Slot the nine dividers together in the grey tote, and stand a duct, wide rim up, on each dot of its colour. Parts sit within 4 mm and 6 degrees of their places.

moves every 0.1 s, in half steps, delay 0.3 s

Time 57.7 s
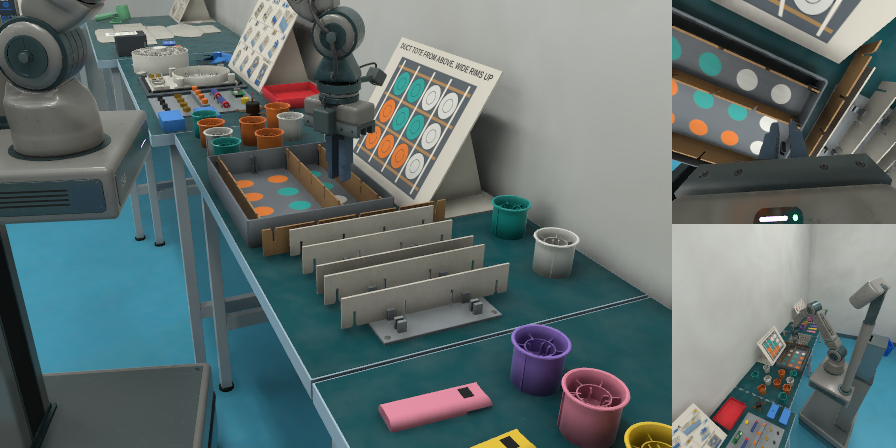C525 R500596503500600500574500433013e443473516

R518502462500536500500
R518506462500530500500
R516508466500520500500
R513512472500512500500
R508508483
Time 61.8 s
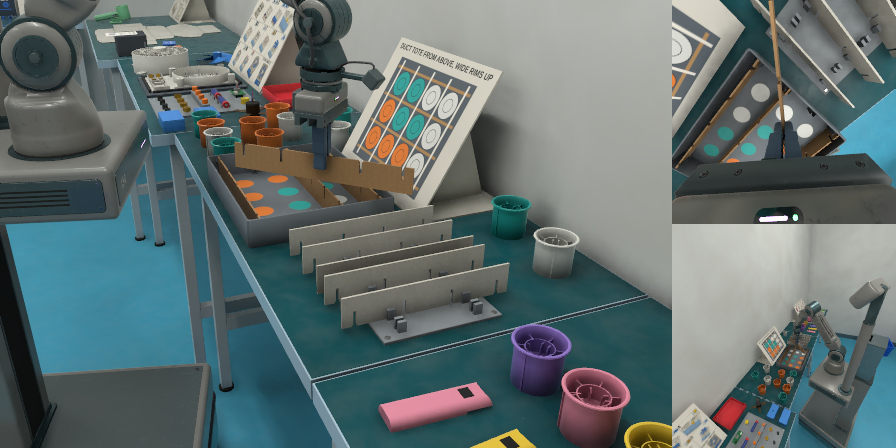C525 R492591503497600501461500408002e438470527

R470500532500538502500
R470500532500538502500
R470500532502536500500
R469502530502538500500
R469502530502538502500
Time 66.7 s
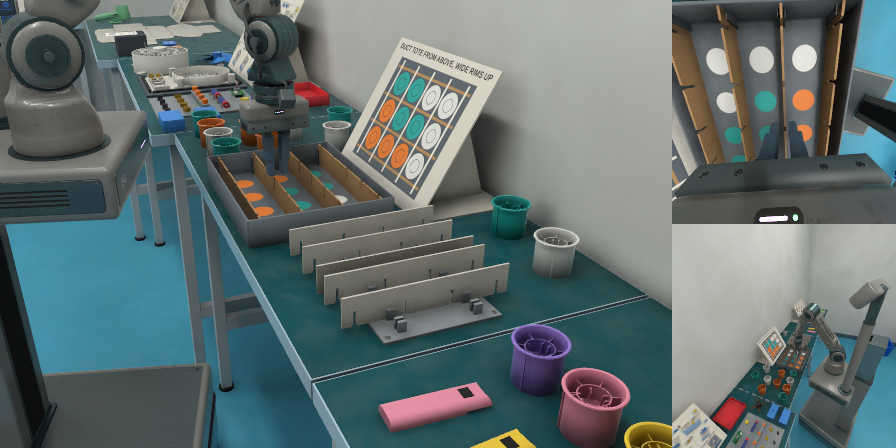C525 R473600522499600500410499456019e430467541

R522496465500464500500
R524496465500462500500
R524498467500462500500
R522500467500464500500
R522500467500464500500
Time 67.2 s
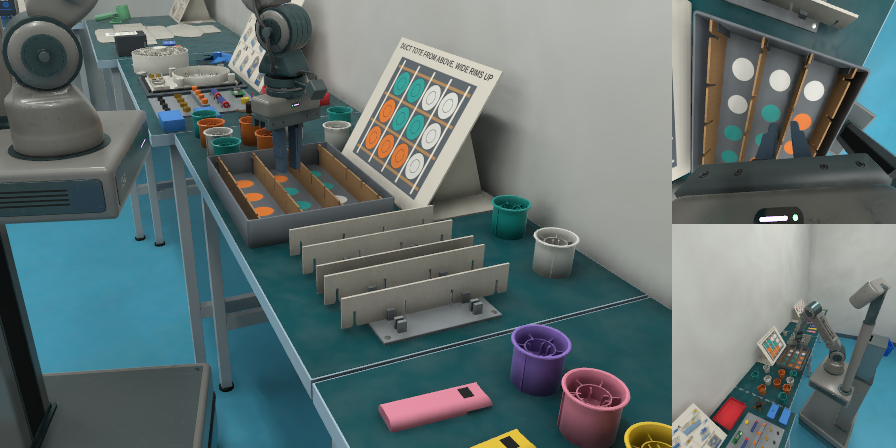C525 R479596513499600500429499429018e432467535

R524500465500462500500
R524500465500462500500
R524498465500462498500
R522498467500464498500
R522500467500464500500
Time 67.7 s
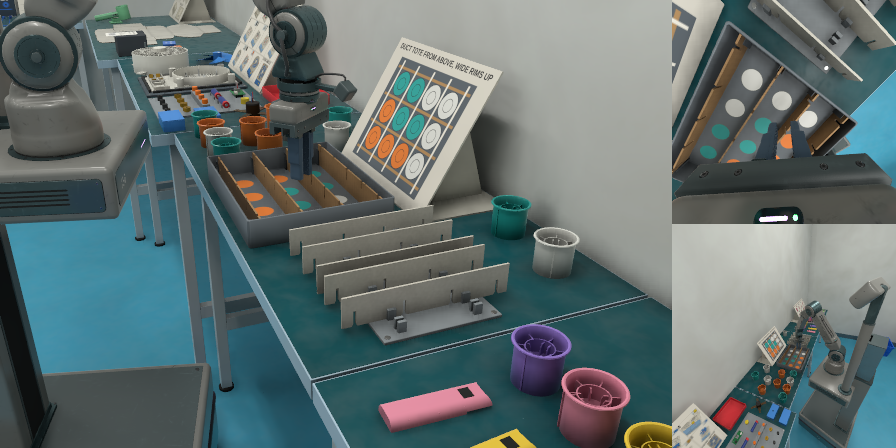C525 R485596505499600500457499410018e436468528

R522500467500464500500
R522500465500462500500
R522498465500462500500
R524500465500462500500
R524502467500464500500
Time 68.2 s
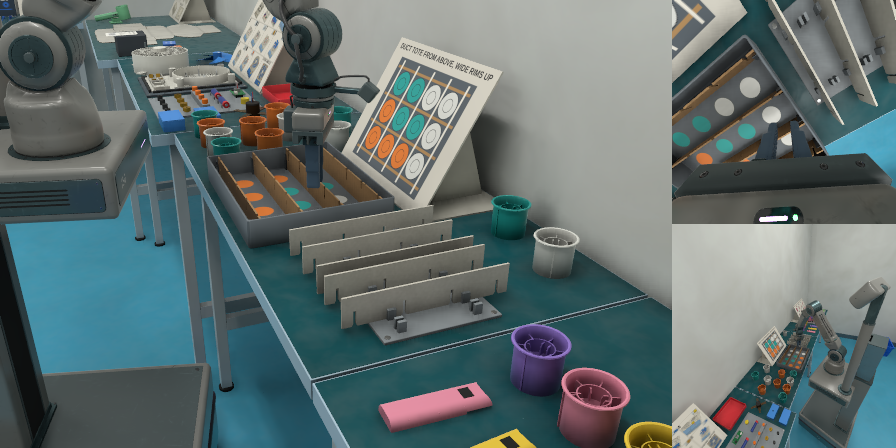C525 R491596496499600500489500401018e439470520

R524502465498464498500
R524502465500468498500
R524504465500474500500
R522506467500484500500
R519508474500490500500
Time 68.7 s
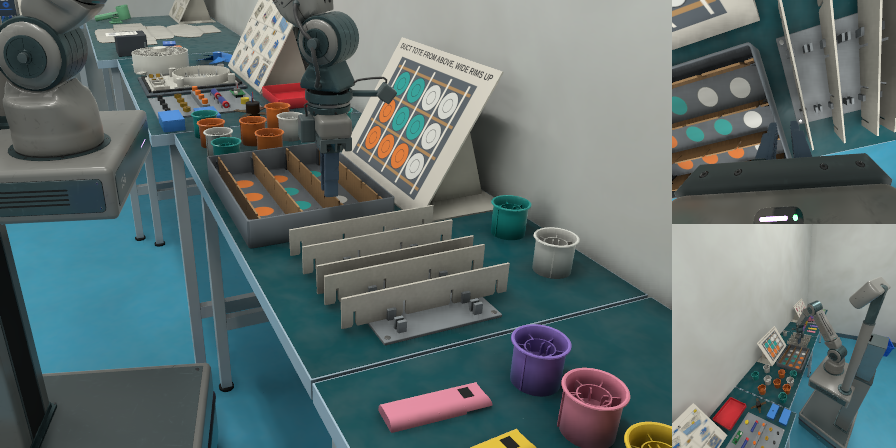C525 R497596487500600500523500403018e443473513

R510506485
R503504496
hold
hold
hold
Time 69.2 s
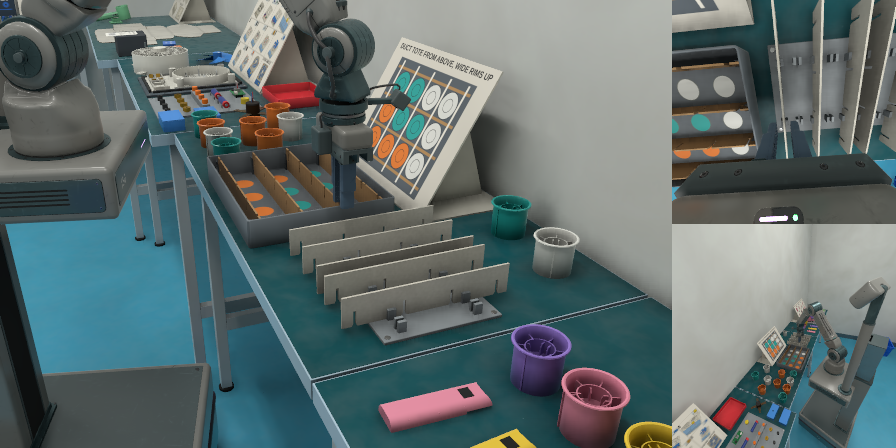C525 R502598479499600500537500407018e446477507

hold
hold
R513500507
R526504513
R538520518
R538536518
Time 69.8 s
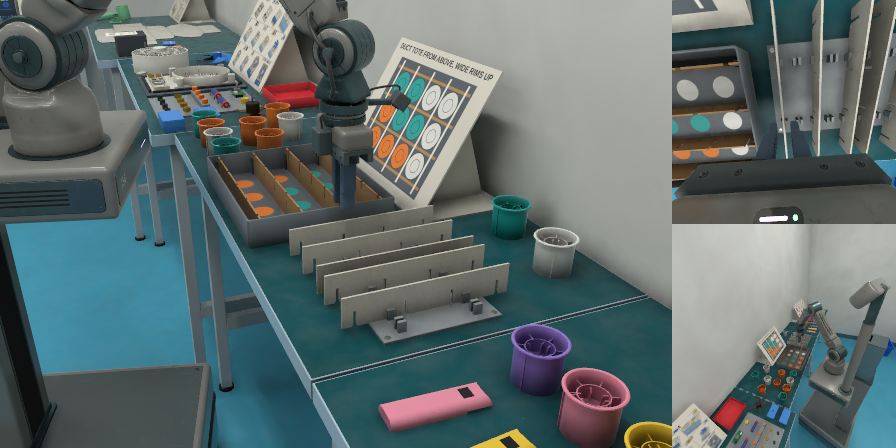C525 R502598480500600500537500407018e446477507

R525546511500502498500
R510546503
R502534500
R500524500
hold
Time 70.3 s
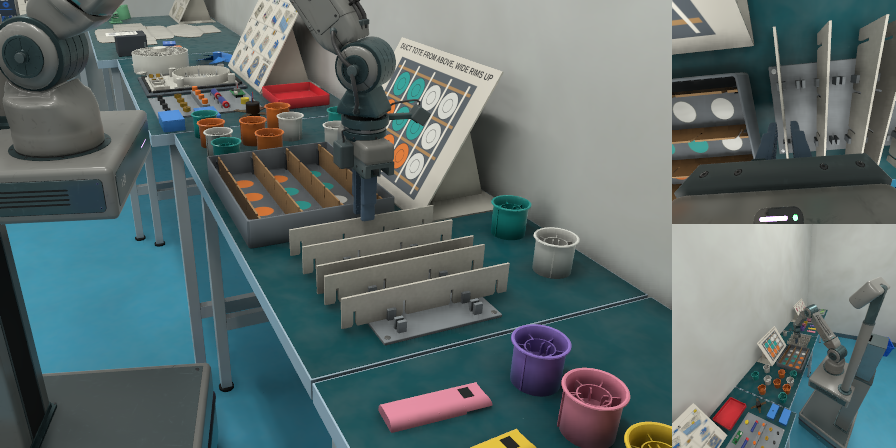C525 R510606483500600500536500407018e453483508

hold
R500500500
R500500500500500500482
hold
hold
R500500500
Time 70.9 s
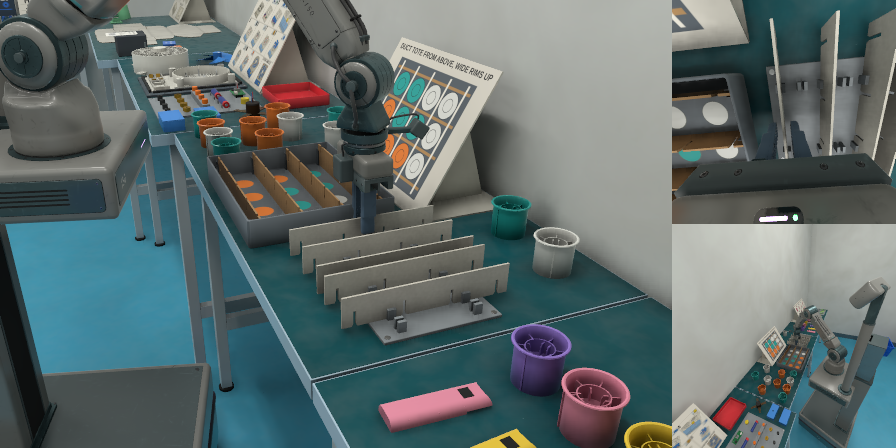C525 R510610483500600500536500407018e455486507

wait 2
R500484500e495492511
R500462500
R497434504500500502500
R487418510498500504500
R461426527497500506500
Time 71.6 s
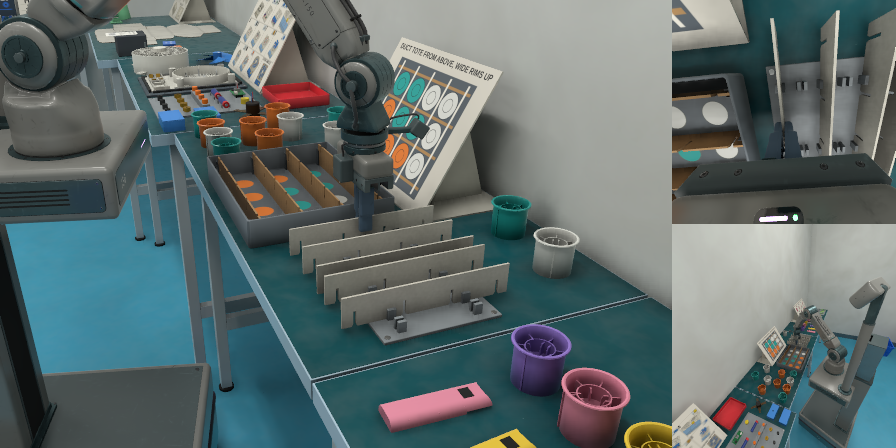C525 R510609483500600500536500407002e455486508

R437448544497500508500
R428478551497500508500
R433500546499500508500
R451514532
R472518519
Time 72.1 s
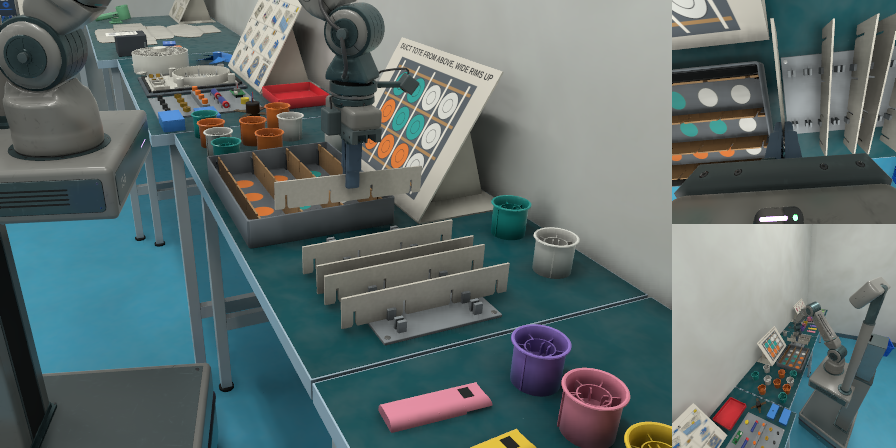C525 R503592488497600498536499407002e444474514

R487514510500500502500
hold
hold
hold
hold
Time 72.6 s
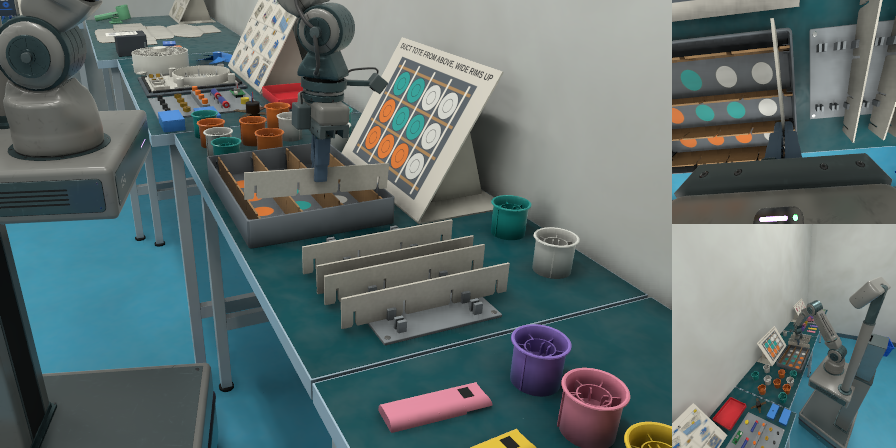C525 R492594496493600498536500407002e440471518

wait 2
R500510498
R502520498500500498500
R504522500
R508520503
R506516503
R502516502
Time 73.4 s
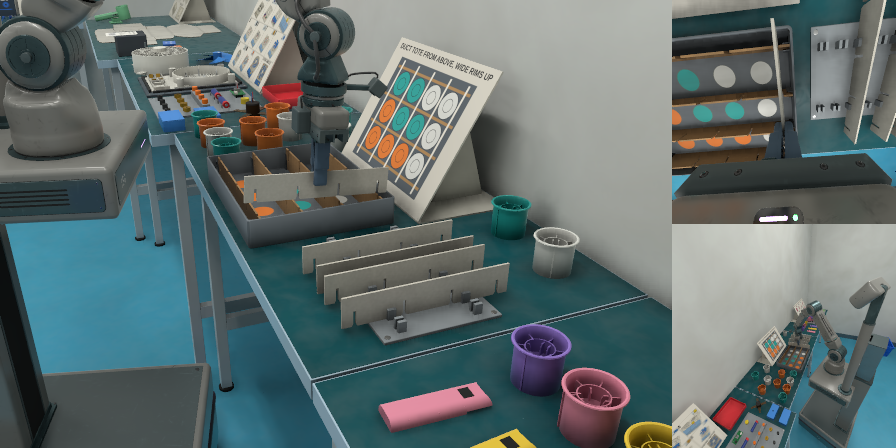C525 R492596496493600498536500407002e441472518

R500518500500498498500
R500524500502498496500
R500528500503500492500
R500532498503500492500
R498532498503500494500
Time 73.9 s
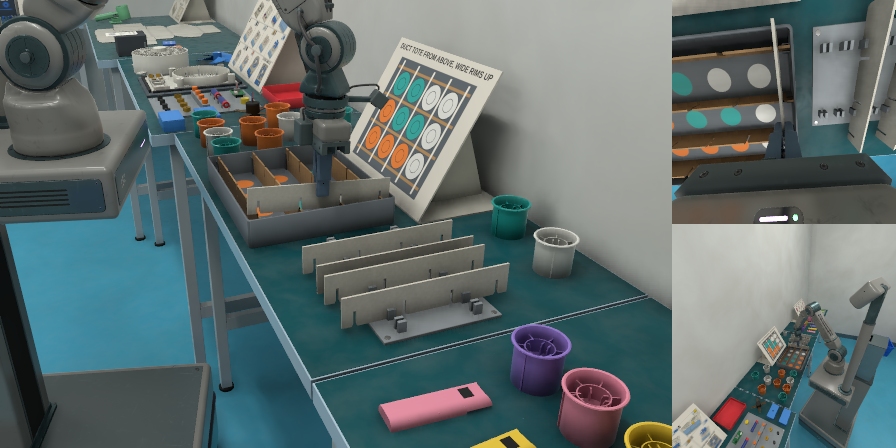C525 R492601496494600497536500407002e444474518

R498528498502500496500
R498518500
R498510500
R500506500
hold
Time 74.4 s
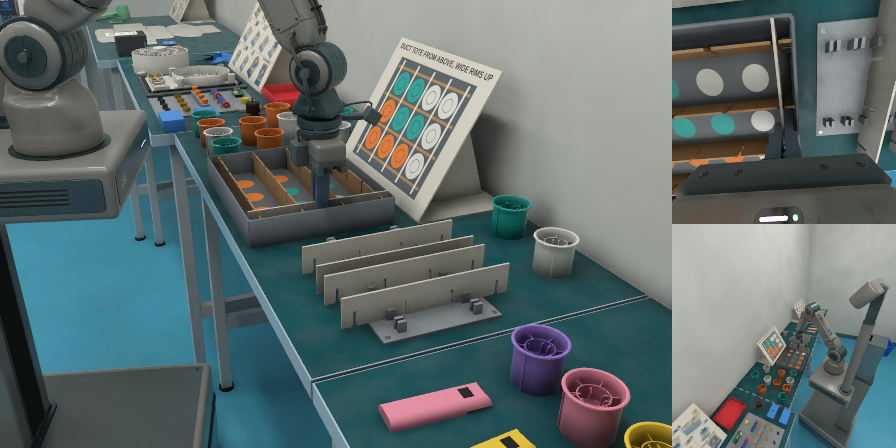C525 R492609496500600500537500407002e447477514

hold
R500500500500500500511
hold
hold
hold
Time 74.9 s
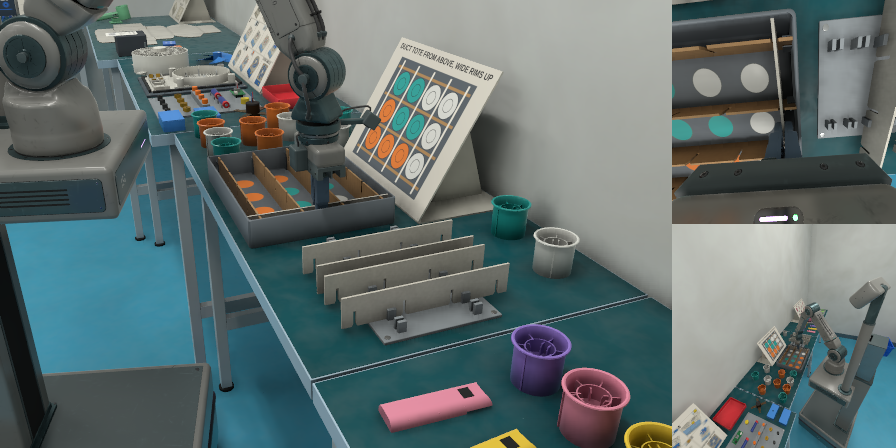C525 R492610496500600500537500407002e447477513

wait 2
R500482500
R500460500
R500430500
R502414496500500500505
R513418474
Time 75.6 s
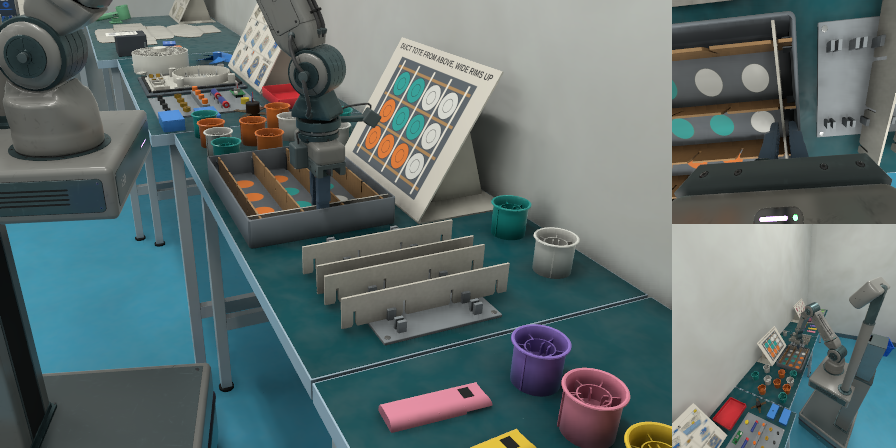C525 R492608496500600500537500407013e447477514

R526436447
R539464425
R542486416
R544506414e538536463
R542516416
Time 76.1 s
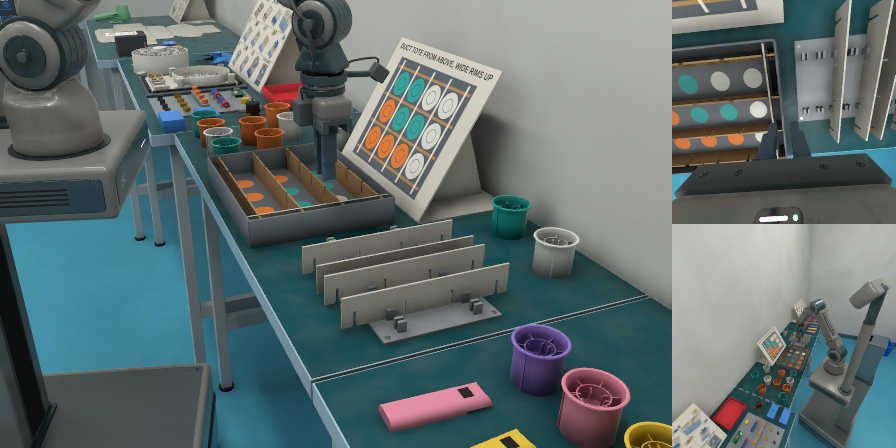C525 R496589488500600500537500407018e437469513

R534528431
R524536449
R515536472
R507530487
R502516498
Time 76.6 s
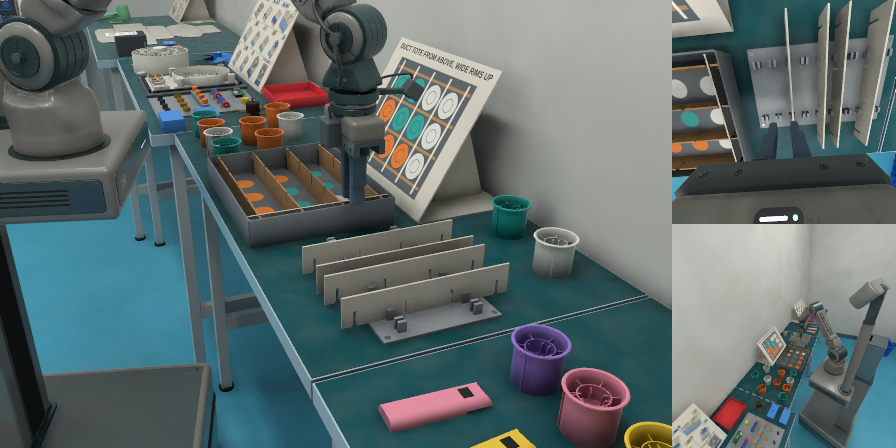C525 R506593468500600500537500407018e446477503

R500506500
hold
hold
hold
hold
R500500500
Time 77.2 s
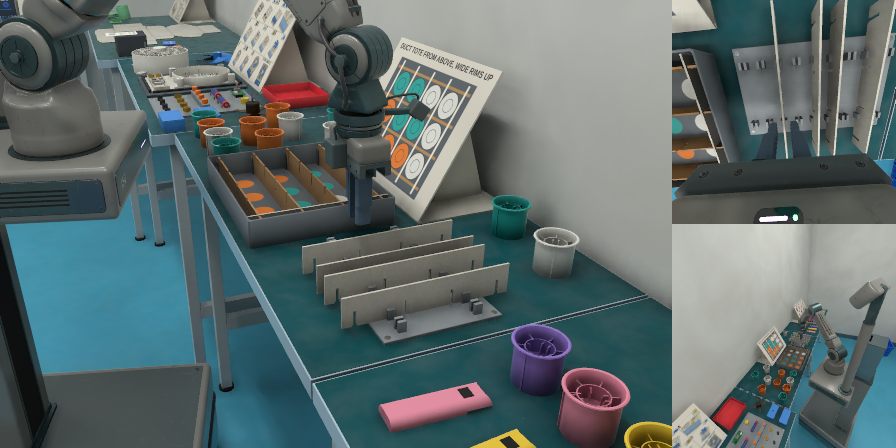C525 R507598466500600500537500407018e450482500

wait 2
R513502507500500502500
R527506511
R540520517
R540534517
R525544511
R510546503
R500536500
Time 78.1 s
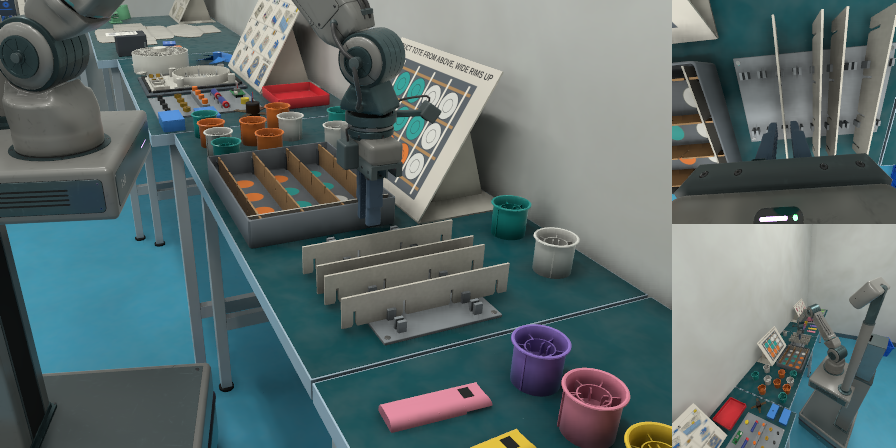C525 R512599467499600500537500407018e453485501

R500524500
R498512500
hold
hold
R500498500500500500482
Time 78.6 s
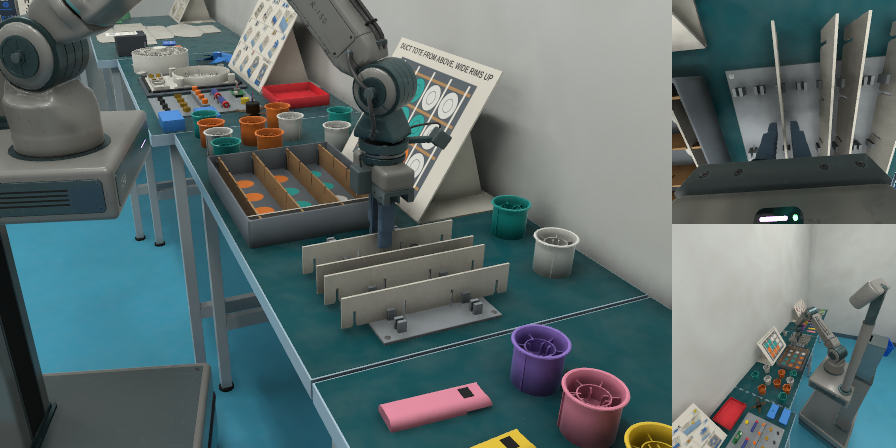C525 R515609469499600500537500407018e458492500

hold
hold
hold
hold
hold
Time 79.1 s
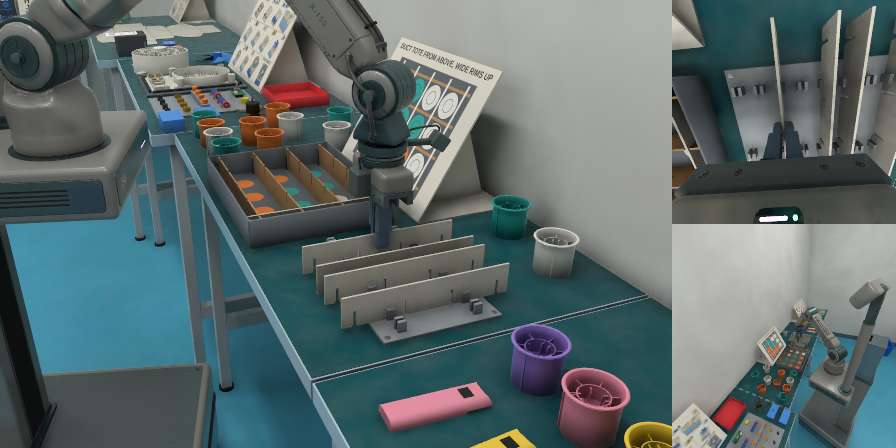C525 R515610469499600500537500407002e458492500

R500486500
R500466500
R497440504
R491426511
R476428533502500498500
R461444559
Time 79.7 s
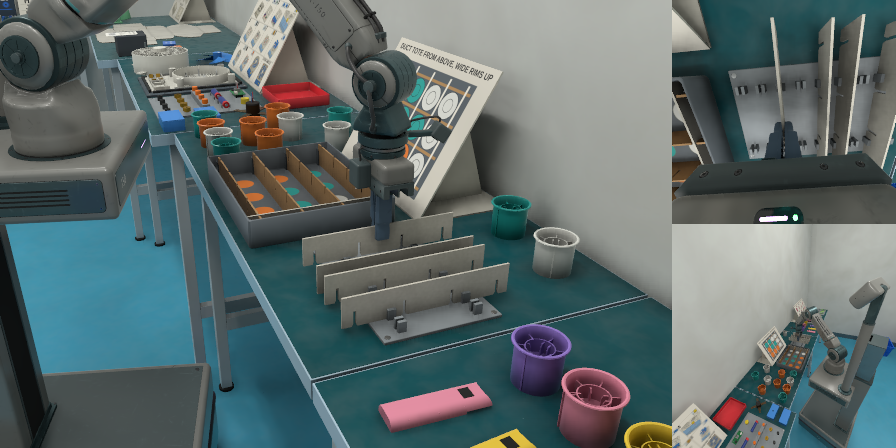C525 R515605469499600500537500407002e457490501

R449466577502500496500
R444484583502500496500
R440496586e455458544
R440500586502500498500e459464543
R442504586502500496500
